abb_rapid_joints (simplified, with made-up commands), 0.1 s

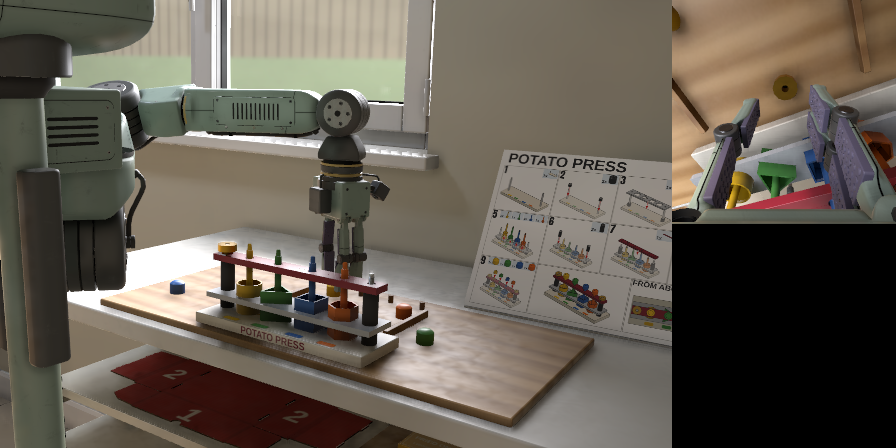R joints -55 109 78 118 68 91 -48, 633 -49 890, 0 1 -100, -28 -96 -1, 45. Torso joints 574. Base. Camera -202 -748 1184, 75 63 -19, 65 -76 3
MoveAbsJ [-55.5,108.9,78.3,117.5,68.3,91.4,-48.0], v10, fine, tool0;
g_MoveTo 45.0;
Set_torso [573.6];
Set_base [0.0,0.0,0.0];

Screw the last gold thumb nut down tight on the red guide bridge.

MoveAbsJ [-55.1,108.3,80.6,118.3,70.2,89.4,-50.6], v150, fine, tool0;
Set_base [-0.1,0.0,0.0];
